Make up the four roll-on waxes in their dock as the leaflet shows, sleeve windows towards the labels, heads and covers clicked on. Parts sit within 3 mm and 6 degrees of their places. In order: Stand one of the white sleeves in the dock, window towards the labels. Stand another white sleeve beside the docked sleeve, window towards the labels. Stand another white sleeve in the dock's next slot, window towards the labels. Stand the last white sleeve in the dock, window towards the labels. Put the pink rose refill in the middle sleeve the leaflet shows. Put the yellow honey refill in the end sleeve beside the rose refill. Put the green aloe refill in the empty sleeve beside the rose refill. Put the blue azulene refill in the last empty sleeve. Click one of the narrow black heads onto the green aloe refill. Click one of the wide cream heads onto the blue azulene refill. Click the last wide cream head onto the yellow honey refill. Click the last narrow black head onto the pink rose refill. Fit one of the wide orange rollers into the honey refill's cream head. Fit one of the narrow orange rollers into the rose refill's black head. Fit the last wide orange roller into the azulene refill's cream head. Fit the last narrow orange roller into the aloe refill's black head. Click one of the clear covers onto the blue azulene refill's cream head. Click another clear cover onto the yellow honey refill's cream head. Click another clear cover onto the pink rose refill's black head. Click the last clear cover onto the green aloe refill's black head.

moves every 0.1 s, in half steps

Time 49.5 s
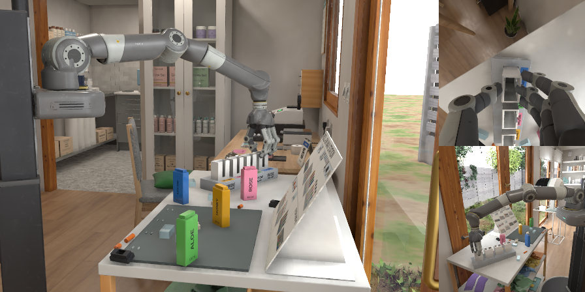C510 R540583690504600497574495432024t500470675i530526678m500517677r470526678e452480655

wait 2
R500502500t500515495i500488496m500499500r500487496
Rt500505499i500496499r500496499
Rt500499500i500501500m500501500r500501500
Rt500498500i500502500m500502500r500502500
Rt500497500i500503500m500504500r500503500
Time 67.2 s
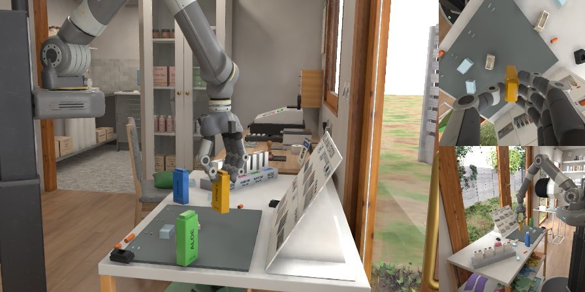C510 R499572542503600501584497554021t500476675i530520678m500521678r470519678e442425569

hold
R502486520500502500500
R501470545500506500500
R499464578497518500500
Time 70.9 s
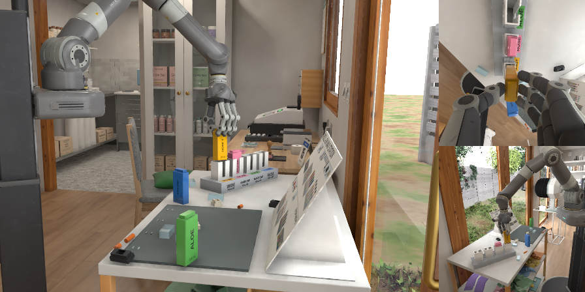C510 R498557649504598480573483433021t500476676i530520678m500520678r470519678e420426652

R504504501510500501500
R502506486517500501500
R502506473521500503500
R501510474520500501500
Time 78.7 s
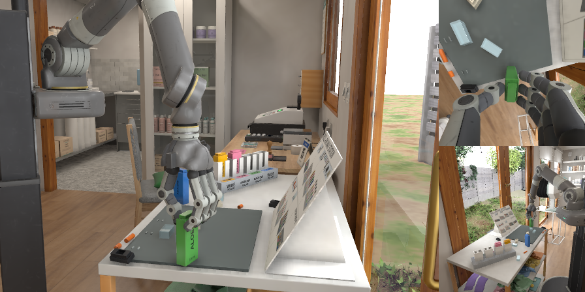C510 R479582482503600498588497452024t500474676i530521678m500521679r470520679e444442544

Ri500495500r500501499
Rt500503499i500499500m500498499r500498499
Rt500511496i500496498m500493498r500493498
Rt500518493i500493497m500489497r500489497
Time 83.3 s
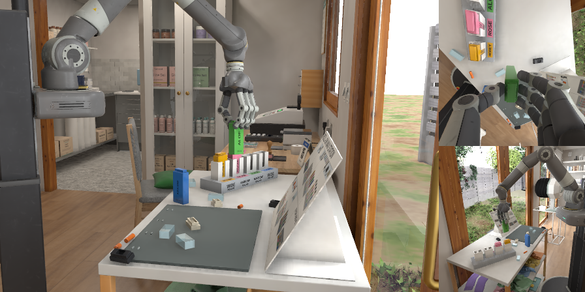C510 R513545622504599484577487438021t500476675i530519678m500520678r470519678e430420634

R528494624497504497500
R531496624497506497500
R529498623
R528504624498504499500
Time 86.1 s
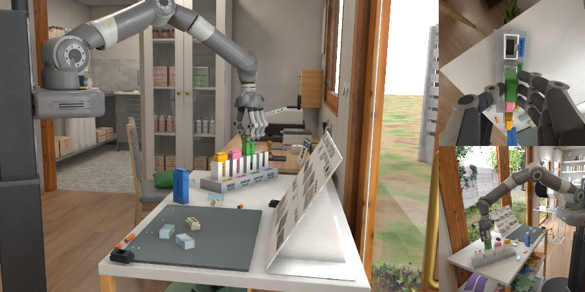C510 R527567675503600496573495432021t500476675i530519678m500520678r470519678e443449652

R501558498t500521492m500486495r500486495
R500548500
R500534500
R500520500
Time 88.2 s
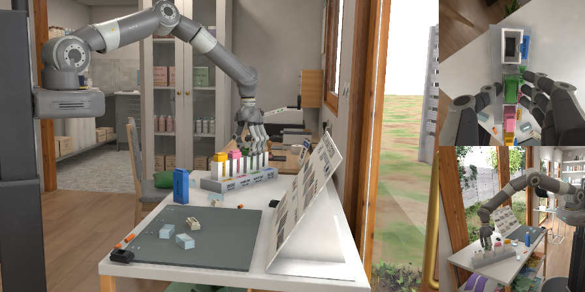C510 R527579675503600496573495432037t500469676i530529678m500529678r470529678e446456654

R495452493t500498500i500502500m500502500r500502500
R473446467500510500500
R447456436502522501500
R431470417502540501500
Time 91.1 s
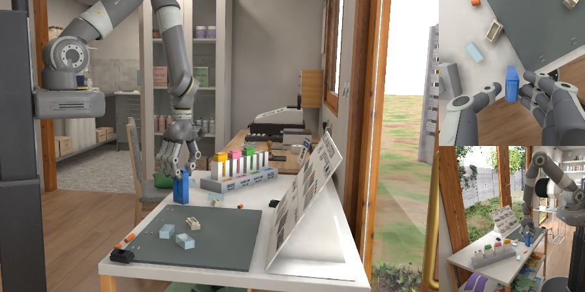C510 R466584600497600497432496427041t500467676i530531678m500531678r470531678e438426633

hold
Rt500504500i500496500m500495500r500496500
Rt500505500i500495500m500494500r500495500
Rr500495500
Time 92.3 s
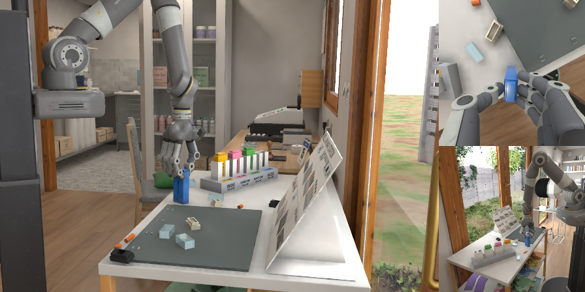C510 R466584600498600497431497427025t500473676i530519678m500521678r470519678e437426632

Rt500524490i500492496m500487496r500492496
Rt500524490i500489496m500486496r500490496
R500496500r500489496
R500478500t500522491m500485495
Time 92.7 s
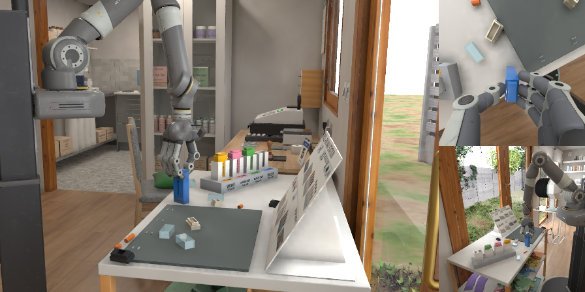C510 R466584600498600497432497427021t500476675i530520678m500521678r470520678e437425632

R500460500
R500454500
R500458500
R500476500
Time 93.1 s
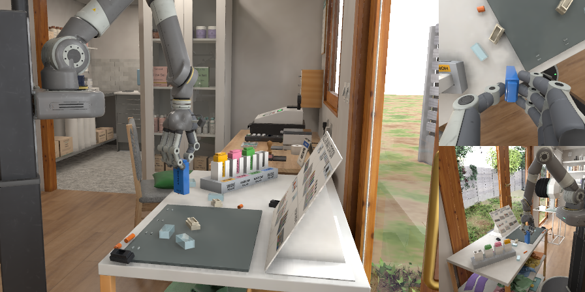C510 R466575600498600498432497427021t500476675i530520678m500521678r470520678e430420634

R500492500
hold
hold
hold
hold
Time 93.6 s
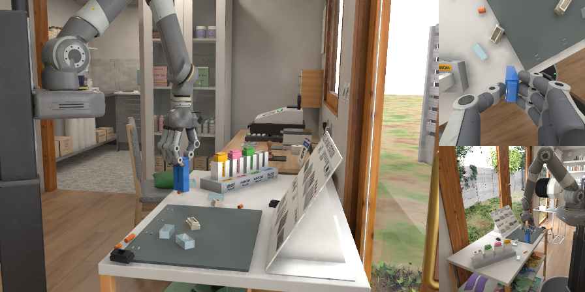C510 R466574600498600497431497427021t500476675i530520678m500521678r470520678e429419634

R503476503500498500500
R508450509500494500500
R521426528501486498500
R538416548500476497500
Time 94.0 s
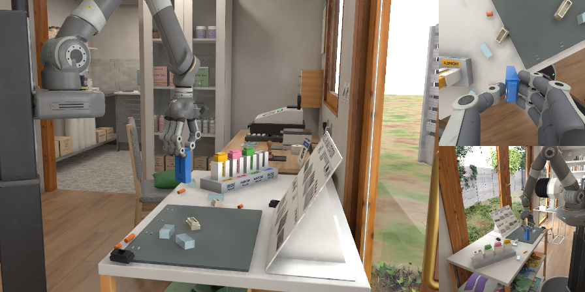C510 R468564603499600498436498423021t500476675i530520678m500521678r470520678e420414634

R553422567498464496500
R565438581498454496500
R570452591498448496500
R571462592497448495500
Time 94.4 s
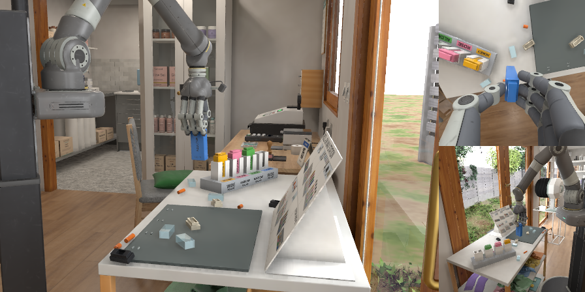C510 R481550620503600497464498407021t500476675i530520678m500521678r470520678e411411637

R573470594497450495500
R574476595497450495500
R576482596498450493500
R576486596498450493500
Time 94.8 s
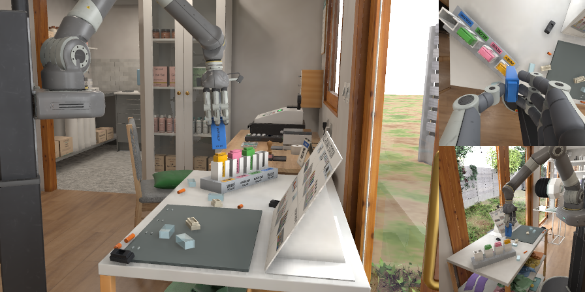C510 R498544641508600496502496400021t500476675i530520678m500521678r470520678e413415643

R576488596495450493500
R576490596495450493500
R574494598495450493500
R575498593494450495500
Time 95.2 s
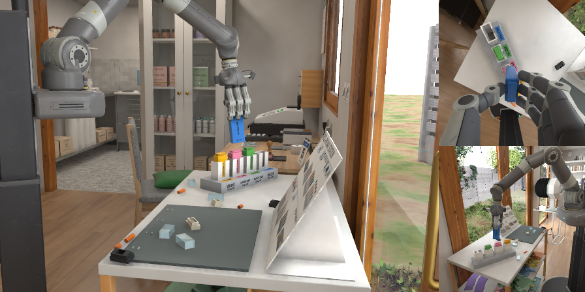C510 R514542662514599496539491408021t500476675i530520678m500521678r470520678e421424649

R574502595492450494500
R575510593494454492500t500521492m500484494
R571524592495462493500
R565538581498474496500
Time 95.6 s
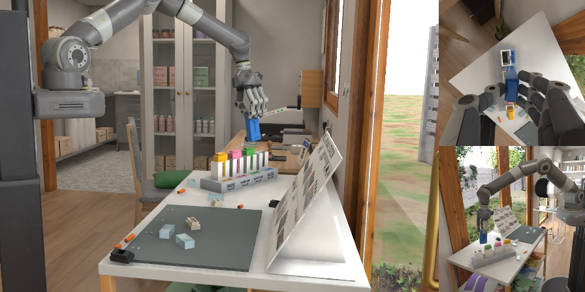C510 R531545683519598495567484428021t500476675i530520678m500521678r470519678e432439656

R544546553500486497500
R523542525500494497500
R508522506
R502506501
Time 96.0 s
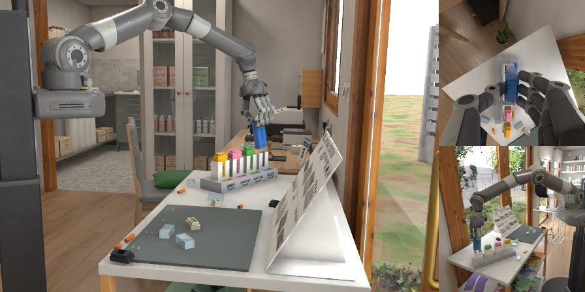C510 R537553691520598495572482433021t500476675i530520678m500520678r470519678e438451659

hold
hold
R498508496503500500500
R498516493504500498500
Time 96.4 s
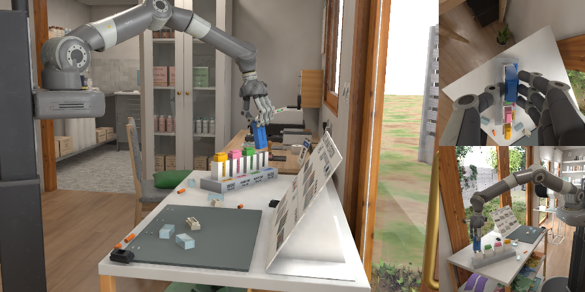C510 R537554691520598496572483432021t500476675i530520678m500520678r470519678e438450658

R500516494
R498510499
R491508498
R488506495502500501500
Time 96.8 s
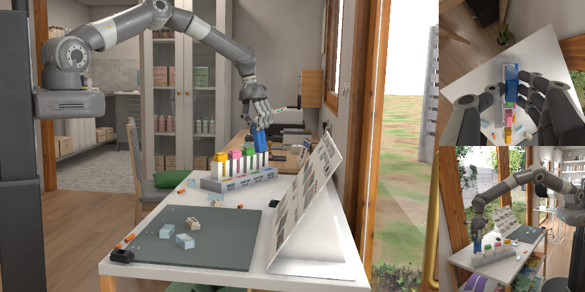C510 R536557690521598497572483432021t500476675i530520678m500520678r470519678e438450658

R500504494501500508500
R515506497500500518500
R524510500500500521500
R524514500502500520500
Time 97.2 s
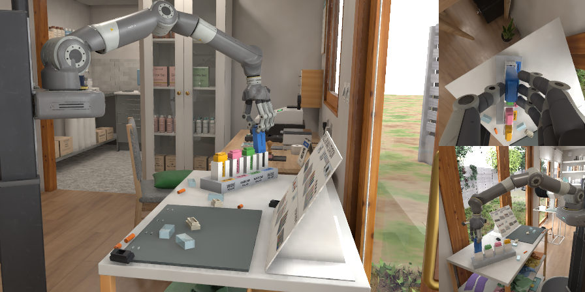C510 R538559690510599497573491432021t500476675i530520678m500520678r470519678e445457655

R514516499502500513500
R507526498
R502544501500500500500
R502558501
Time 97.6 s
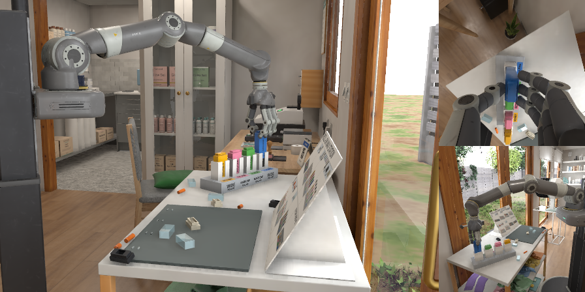C510 R540565690505600498573495432021t500476675i530520678m500520678r470519678e450467654

R500562500
R501554498
R500540500
R500528500
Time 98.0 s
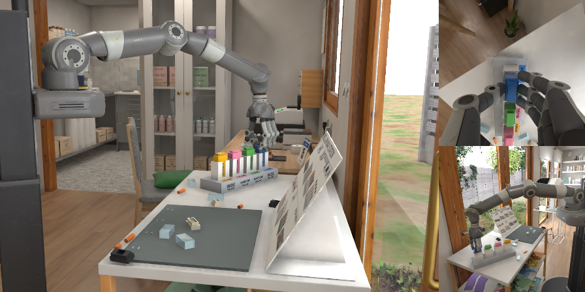C510 R540577690504600498573495432021t500476675i530520678m500520678r470519678e452474654

R500514500
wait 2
Rt500511496i500495498m500491497r500495498
Rt500499500i500499500m500499500r500499500
Rt500498500i500502500m500501500r500502500
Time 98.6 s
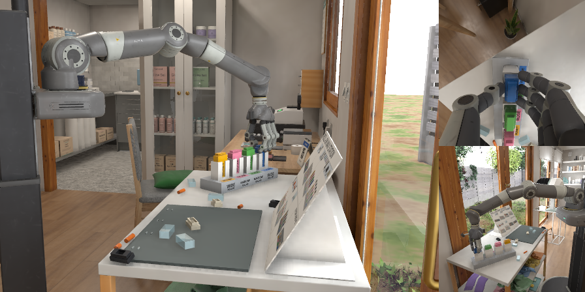C510 R540578690505600498573495432023t500475676i530520678m500521678r470520678e452475654

Rt500498500i500503500m500503500r500503500
Rt500497500i500504500m500504500r500504500
R498502499t500494500i500507500m500507500r500507500
hold
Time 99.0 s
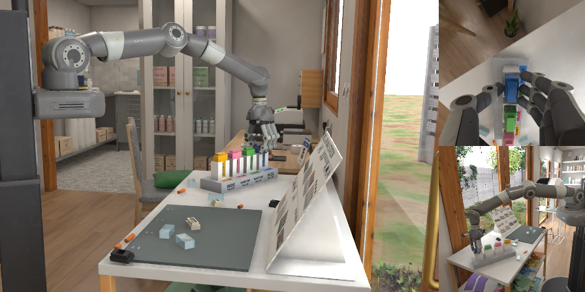C510 R540579690505600498573495432033t500471676i530526678m500526678r470525678e452475654

Rt500497500r500505500
hold
hold
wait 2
R500476500
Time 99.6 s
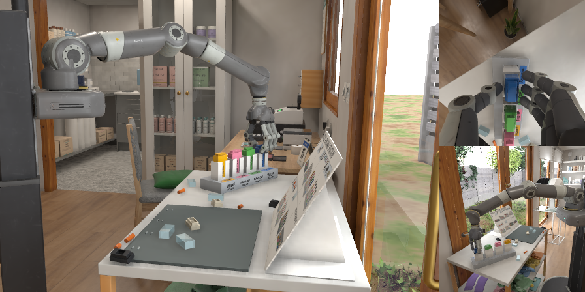C510 R540579690505600498573495432037t500469676i530529678m500529678r470529678e452474654

R502452494500498500500
R501440464500482500500
R501446428499464502500
R506458400499448502500
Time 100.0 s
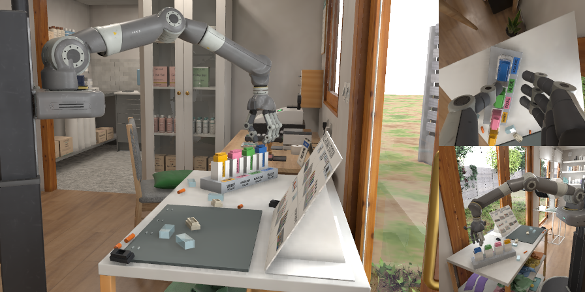C510 R541567679505600499585495447037t500469676i530529678m500529678r470529678e451462651

R508476383499436502500
R506492382499432502500
R505500389500436500500
R504512419500458500500
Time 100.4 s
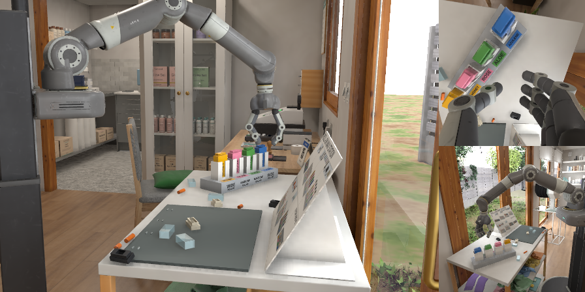C510 R542565654506600501600494493037t500469676i530529678m500529678r470529678e454448636

R503520450499480502500
R501516480
hold
hold
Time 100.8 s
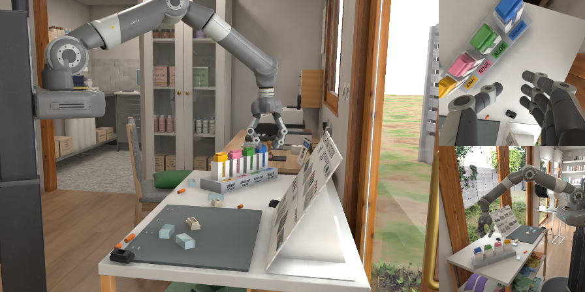C510 R542568650505600501600495498037t500469676i530529678m500529678r470529678e456448632

hold
Ri500501500r500501500
Rt500491503i500513503m500509502r500513503
Rt500471507i500545503m500528505r500545503
Rt500452504i500569495m500548503r500569495
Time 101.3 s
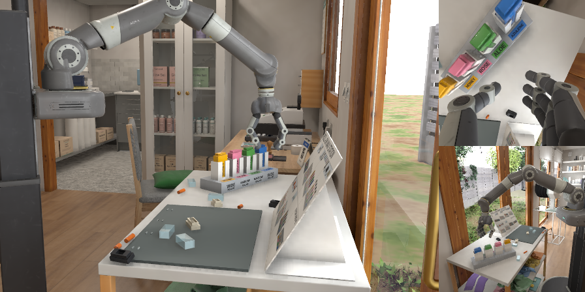C510 R542568650505600501600495498055t500461679i530544682m500539681r470544682e456448632

Rt500448498i500572483m500549498r500572483
Rt500464495i500548481m500536494r500548481
Ri500522487m500518495r500522488
Rt500489496i500515488r500515488
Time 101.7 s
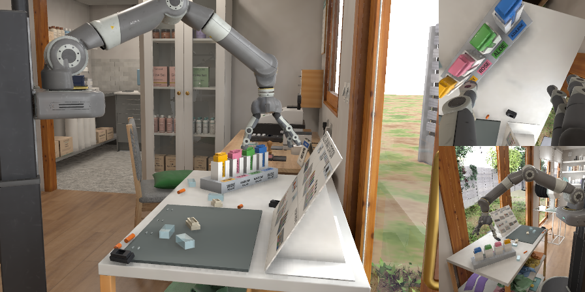C510 R542568650505600501600495498152t500413678i530614665m500588679r470614666e456448632

Ri500511492r500511491
R501500496t500500498m500496500
R501500480500496500500t500511499m500488500
R501500462500492500500
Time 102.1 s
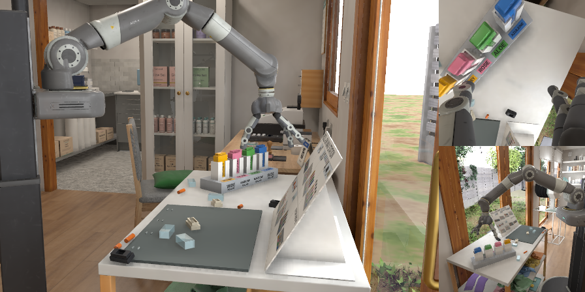C510 R543568649505600501600495499149t500412677i530625657m500585679r470624657e456448631

R503508447500484500500t500510499m500490499
R504520440500476500500t500508499m500489499
R504528437500470500500t500508500m500489500
R504530440500466500500t500507500m500488500
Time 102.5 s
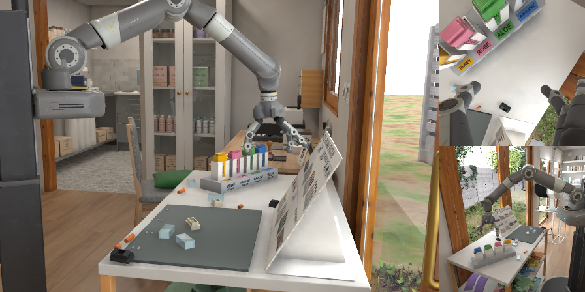C510 R543572636505600502599495516123t500424676i530625657m500570678r470625657e459447623

R504530440500464500500t500507500m500487500
R502532439500464500500t500507500m500488500
R504532440500464500500t500508500m500488500
R504534440500464500500t500508500m500488500
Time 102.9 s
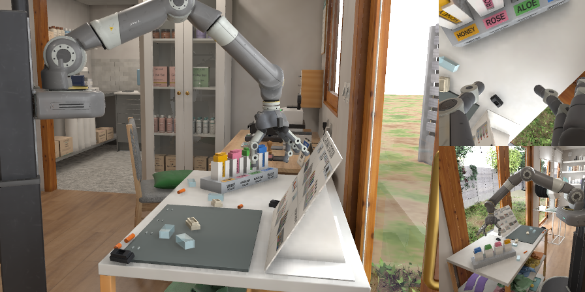C510 R544579623504600503590495543101t500432676i530625657m500556678r470625657e463450613

R503534442500466500500t500509500m500488496
R504534443500466500500t500509500m500488491
R505534441501466498500t500510500m500487483
R503536442501466498500t500510500m500488486
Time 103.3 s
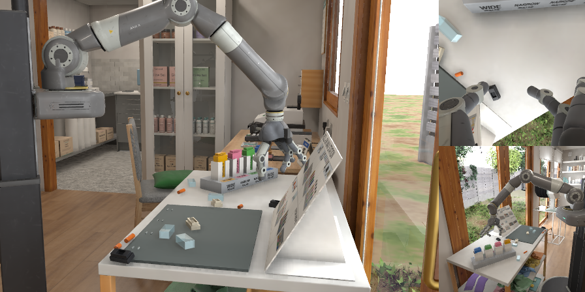C510 R545586610503600504575495566075t500441676i530625657m500539669r470625657e466454602

R503536442501464498500t500510500m500496493
R503536444498466499500t500510495m500497497
R504538446498470499500t500512489m500498499
R503542450501474498500t500511485
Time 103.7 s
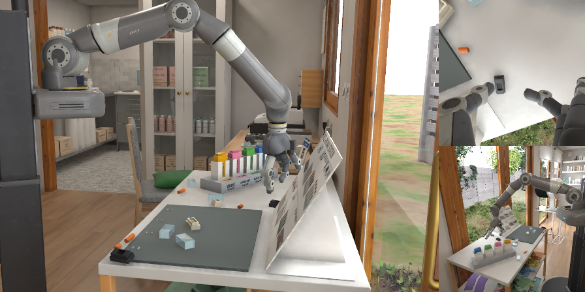C510 R546595598503600505555495583055t500454672i530624657m500532660r470625657e469461592

R501540459501484498500t500513486
R500536469500494500500t500509496i500499501m500494498r500498502
R500522487500498500500t500497503i500500499m500499500r500500501
Rt500498499
